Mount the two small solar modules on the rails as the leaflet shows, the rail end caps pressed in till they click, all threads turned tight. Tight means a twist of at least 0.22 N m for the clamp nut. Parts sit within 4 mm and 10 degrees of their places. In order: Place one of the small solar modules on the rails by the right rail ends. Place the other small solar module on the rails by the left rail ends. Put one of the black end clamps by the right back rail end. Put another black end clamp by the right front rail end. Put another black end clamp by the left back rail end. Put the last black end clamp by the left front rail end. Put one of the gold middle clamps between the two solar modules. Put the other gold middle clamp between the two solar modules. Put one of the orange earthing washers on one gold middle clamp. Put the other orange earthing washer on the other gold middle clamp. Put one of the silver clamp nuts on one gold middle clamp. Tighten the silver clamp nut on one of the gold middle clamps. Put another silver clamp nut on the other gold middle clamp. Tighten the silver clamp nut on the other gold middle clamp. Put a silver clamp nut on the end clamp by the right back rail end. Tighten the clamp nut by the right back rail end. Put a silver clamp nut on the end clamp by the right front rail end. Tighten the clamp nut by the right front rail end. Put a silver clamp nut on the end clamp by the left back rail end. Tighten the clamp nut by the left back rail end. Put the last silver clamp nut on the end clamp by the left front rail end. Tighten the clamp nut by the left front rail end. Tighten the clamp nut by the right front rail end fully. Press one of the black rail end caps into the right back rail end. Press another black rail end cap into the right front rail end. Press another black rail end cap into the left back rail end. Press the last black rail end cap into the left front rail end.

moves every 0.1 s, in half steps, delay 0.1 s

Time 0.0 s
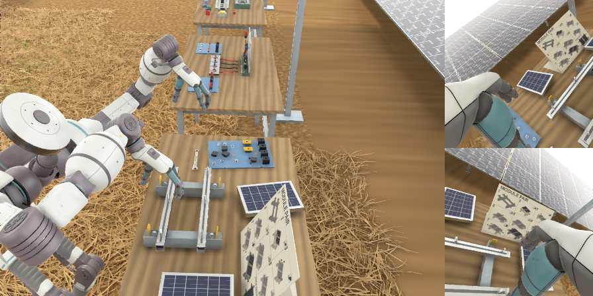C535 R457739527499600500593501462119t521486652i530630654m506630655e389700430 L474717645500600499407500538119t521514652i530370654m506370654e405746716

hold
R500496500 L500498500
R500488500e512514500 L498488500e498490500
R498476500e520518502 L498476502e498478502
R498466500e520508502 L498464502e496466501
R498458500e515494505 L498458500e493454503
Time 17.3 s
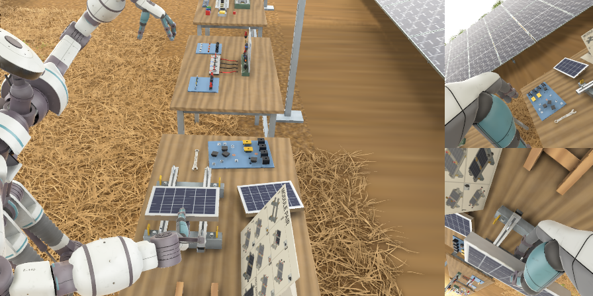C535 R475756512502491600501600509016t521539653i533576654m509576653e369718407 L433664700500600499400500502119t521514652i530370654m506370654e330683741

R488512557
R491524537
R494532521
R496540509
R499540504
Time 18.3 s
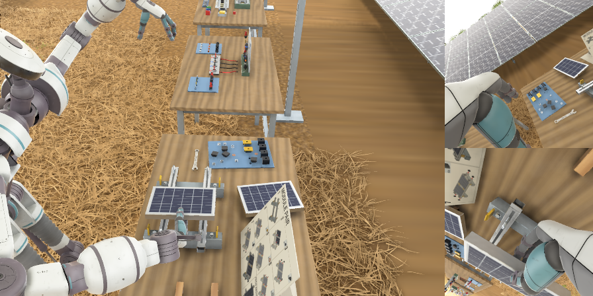C535 R472770523501490600500600510016t521539653i533576654m510576653e372725410 L434664700500600499400500502119t521514652i530370654m506370654e330683741

hold
hold
R500496502504500501500
hold
R500498500
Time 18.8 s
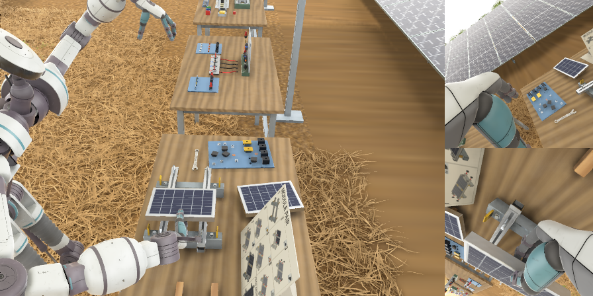C535 R472771523501490599500599510016t521539653i533576654m510576654e372725411 L433664700500600499400500502119t521514652i530370654m506370654e330683741

R500502500
R502504502504502501500
R504508503e506498503
R504510501e508498503
R504514501e507506505
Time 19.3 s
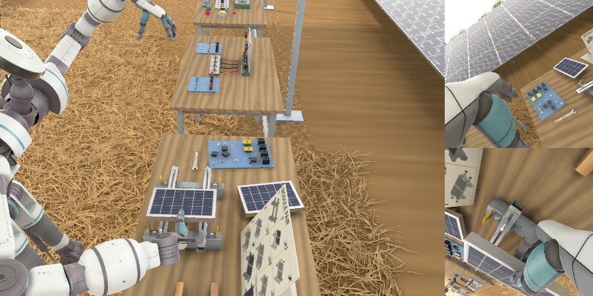C535 R473773524502489599500599511016t521539653i533576654m510576654e373725411 L433664700500600499400500502119t521514652i530370654m506370654e330682741

R500522502504500503500e503514505
R500522500e501514504
R500524500e501512504
R500524500e501512504
R500526500e501514504
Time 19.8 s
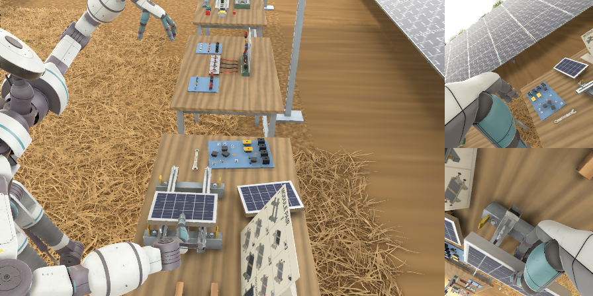C535 R473779524502489599499599511016t521539653i533576654m510576654e374728412 L434664700500600499400500502119t521514652i530370654m506370654e330683741

R500526500e499514504
R498524502498500500500e501510504
R498518502494500499500
R500510500486500499500
R500504500480502500500
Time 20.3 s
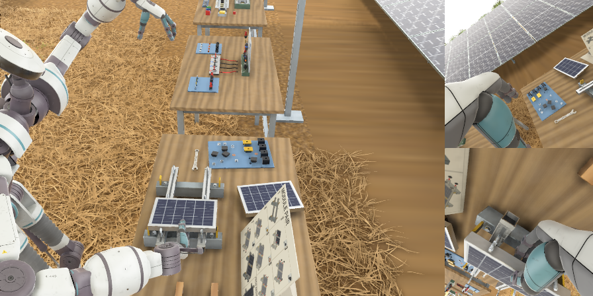C535 R473785524502492600499600508016t521540653i533576654m510576654e375729413 L434664700500600499400500502119t521514652i530370654m506370654e330682741

R500500500473502501500
R500502500471500501500
R500500500476500500500t503535484m498480491
R500502500480500500500i498479492m497478490
R500500500486500501500
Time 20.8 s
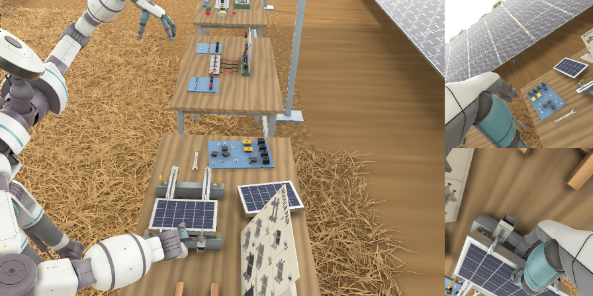C535 R473787523503515599498599485015t521544651i533579655m510579656e378722413 L433664700500600499400500502119t521514652i530370654m506370654e330683741

R500500500
Rt503532486
hold
hold
R500500500496500499500t502516495i498488497m500488495
Rt501500500i500499500m500499500
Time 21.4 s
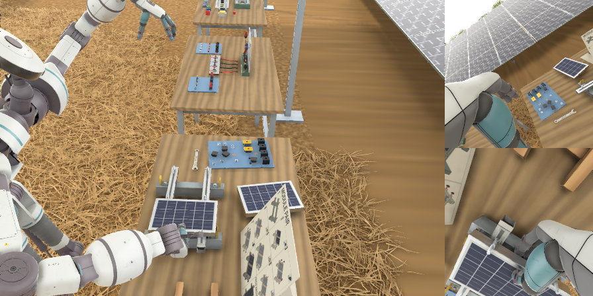C535 R473788523503519598498598481015t520544651i534579655m508580656e379722413 L433664700500600499400500502119t521514652i530370654m506370654e330683741

Rt500499500i500501500m500501500
hold
Rt500499500i500500499m500500499
Ri500500499m500500499
Rt500495500i500504499m499504499
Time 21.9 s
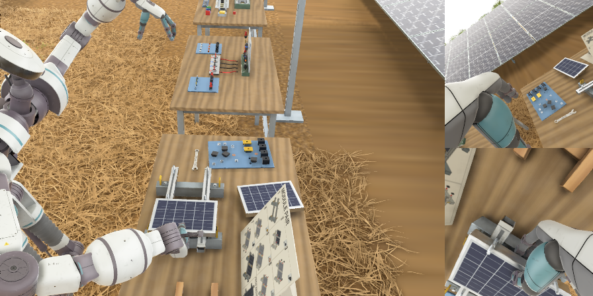C535 R473788523503520598498598480020t520542651i534582655m508583657e379722413 L433664700500600499400500502119t521514652i530370654m506370654e330683741

Rt500488501i499507499m500507498
Rt501487501i499508499m501507498
Rt501491502i499503500m502503499
Rm501500500
hold
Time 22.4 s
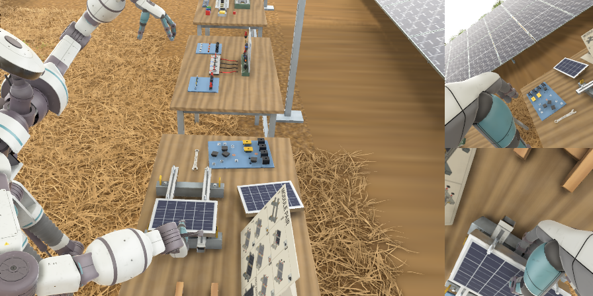C535 R473788523503521598498598480041t521529652i533590654m508590655e379721413 L433664700500600499400500502119t521514652i530370654m506370654e330683741

Ri500499500
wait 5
R499500494
R501500484
R499498471
R500498457
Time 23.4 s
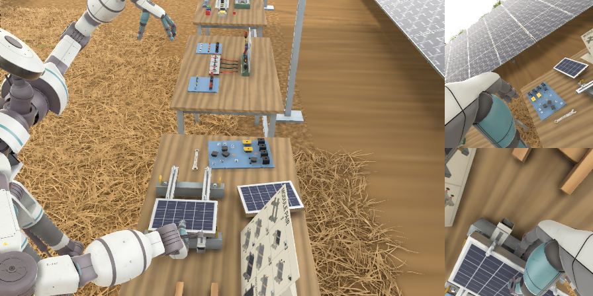C535 R473788520503520598498598480041t521528653i533589654m509589655e378721412 L433664700500600499400500502119t521514652i530370654m506370654e330683741

R497490447
R498478441
R498458443e473472481
R499438447e475466481
R500418457e477464484
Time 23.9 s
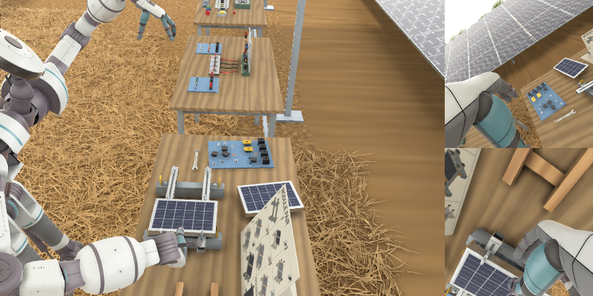C535 R473779506503521598498598480041t521528653i533589654m509589655e371716408 L433664700500600499400500502119t521514652i530370654m506370654e330683741

R499402469
R494398475499498496500
R487406471496494489500
R473420457492490478500
R458438442486486465500
